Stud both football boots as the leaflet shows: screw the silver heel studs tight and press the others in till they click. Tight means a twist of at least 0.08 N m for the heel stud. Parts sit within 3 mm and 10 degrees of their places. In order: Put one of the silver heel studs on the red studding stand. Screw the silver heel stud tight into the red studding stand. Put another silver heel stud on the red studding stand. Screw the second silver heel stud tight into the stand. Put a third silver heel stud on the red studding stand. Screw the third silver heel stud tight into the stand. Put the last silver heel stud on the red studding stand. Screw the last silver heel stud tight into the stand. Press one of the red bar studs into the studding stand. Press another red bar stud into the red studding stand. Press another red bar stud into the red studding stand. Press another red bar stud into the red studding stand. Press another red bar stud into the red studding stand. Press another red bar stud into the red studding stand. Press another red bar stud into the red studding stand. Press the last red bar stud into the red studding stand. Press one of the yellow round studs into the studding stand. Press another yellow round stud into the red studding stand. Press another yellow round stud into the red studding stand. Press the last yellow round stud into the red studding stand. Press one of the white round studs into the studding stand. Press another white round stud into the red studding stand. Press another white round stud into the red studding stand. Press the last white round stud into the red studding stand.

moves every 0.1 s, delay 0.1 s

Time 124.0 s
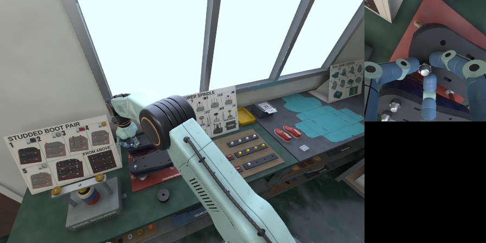C543 R441656370500600500592500540019t500483644i519504646m491513645e496561310

R509474499500497500500t500501501i489501497m501492498
R529476498500489500500t500508497i483496492m509489493
R551488496500481500500t500500501i502503501m495501501
R563494496500478500500m492504504
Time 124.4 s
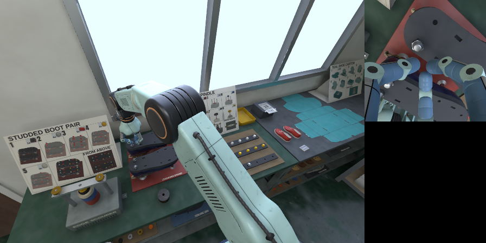C543 R454647369499600500584500554005t500486644i508504642m493504642e505549308

R564497495500477499500
R564499495500476499500
R564499495500476499500
R565499496500477499500
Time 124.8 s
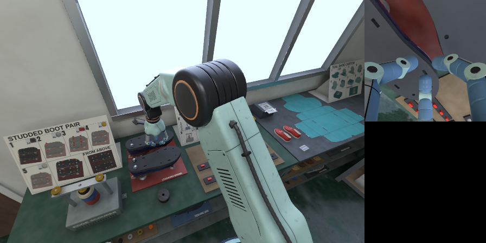C543 R482647366499600501560500580022t500480646i517509646m484509647e519535304

R565499496500477499500
R563500496499477499500
R564501495499476499500
R564505495500476499500
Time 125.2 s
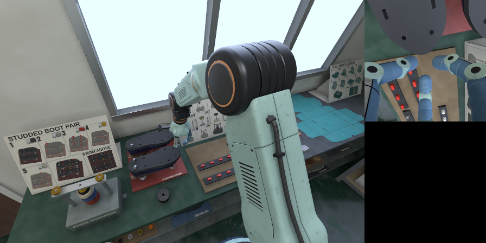C543 R510647364499600500528500596023t500480646i517510646m484509647e533528301

R563509496500477499500
R563514496500476499500
R562518497500476499500
R561521497500476499500
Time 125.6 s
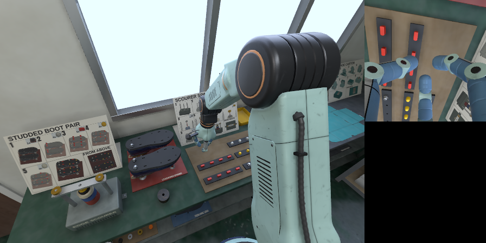C543 R537652362499600500492500600023t500480646i517510646m484509647e543527302

R562522496500476499500
R561521496500477499500
R561522496500477499500
R561522497501477499500
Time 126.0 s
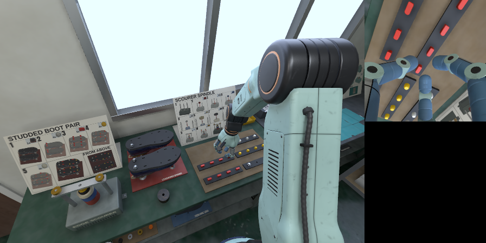C543 R564662359499600500458500591023t500480646i517510646m484509647e555530307

R561522497501476499500
R560522497500476499500
R557523496500478499500
R540525498500485499500
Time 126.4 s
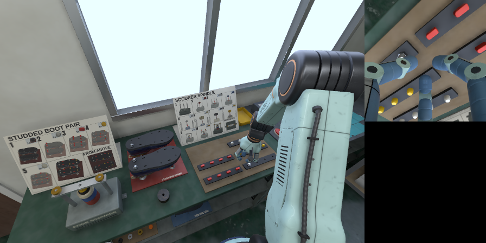C543 R590671357499600500429499570023t500480646i517510646m484509647e570537312

R520526500500492499500
R507517501
hold
R500500500
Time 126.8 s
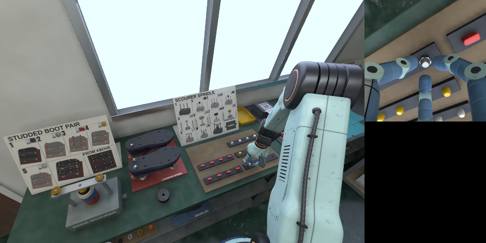C543 R596678357500600500424500565023t500480646i517510646m484509647e575542316

hold
R500502500
R500508501
R500515501
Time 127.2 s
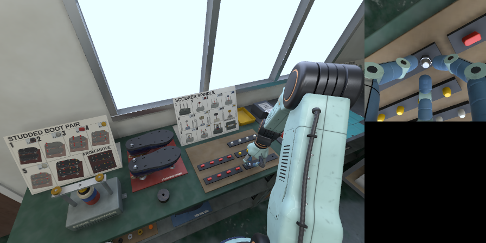C543 R596680357500600500424500565023t500480646i517510646m484509647e575543317

R500514501
R500510501
hold
R500501500
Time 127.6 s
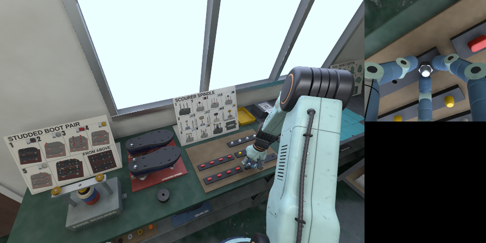C543 R596684357500600500424500565023t500480646i517510646m484509647e576547319

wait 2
Rt500505500i496498500m505497500
hold
Rt500505500i496498500m505497500
Rt500505500i496498500m501499499
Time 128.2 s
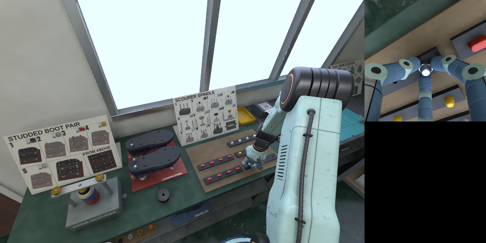C543 R596684357500600500424500565015t500485647i514508647m487508647e576546319

Rt500505500i501500500m500500499
Rt500502498i497498498m505497497
Rt500504497i493495496m510494495
Rt500507495i488493493m514492493
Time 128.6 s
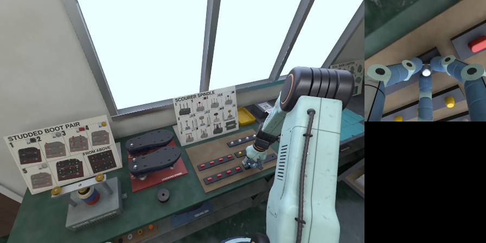C543 R596684357500600500424500565013t500487646i513508646m487508646e576547319

R500498500i489494494m512493494
R500494500
R499485500t500507497
R497475500500499500500
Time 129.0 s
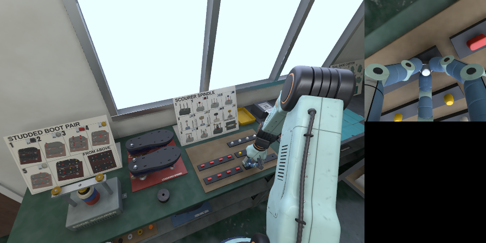C543 R596681357500600500424500565012t500487646i513507646m488507646e575544317

R487472501500493500500
R472474503500485500500
R461478505500480500500
R456481506500478500500
